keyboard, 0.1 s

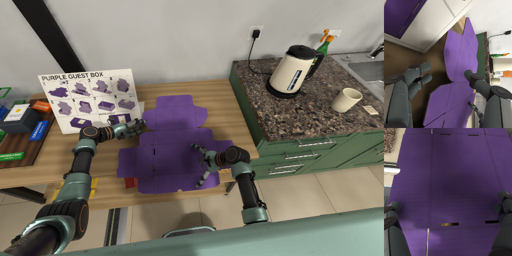R 13 722 309, -66 73 17, -8 -30 95, 126, tips 0 -91 135, 12 90 136, -12 89 137. L -259 663 493, 63 49 60, 56 -82 7, 59, tips 0 39 145, 12 -38 147, -12 -38 147. Base. Head -7 54. Camera 1532, 0 81 59, 100 0 0

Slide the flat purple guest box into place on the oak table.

L> d9 f5 w8 k2 q2 l1
